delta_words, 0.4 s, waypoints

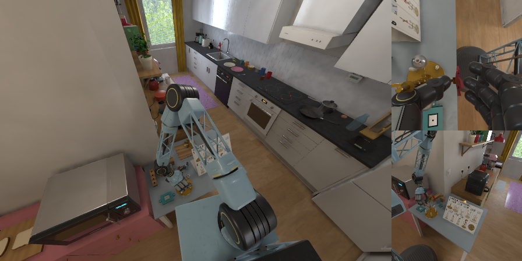R -80 985 380, 49 87 -4, 35 -24 -91, 22, tips 0 -23 175, 30 29 179, 0 23 179, -30 27 180. Base. Camera 1236, 0 73 68, 100 0 0

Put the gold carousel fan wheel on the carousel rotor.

R up 4 open 2t500497500i500494499m500500499r500495499 B500500500
